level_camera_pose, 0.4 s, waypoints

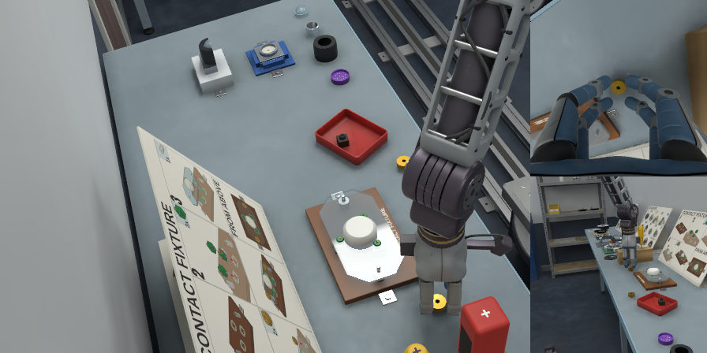R 117 887 560, 0 100 0, -13 0 -99, 18, tips 19 -17 147, 18 17 146, -18 17 147, -18 -17 146. Base. Camera 924, -12 72 68, 99 16 0
R529722390500600500487500401018t500500500i500500500m500500500r500500500 B500500500

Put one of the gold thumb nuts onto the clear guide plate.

R529726390500600500487500401012t500504500i500496500m500495500r500504500
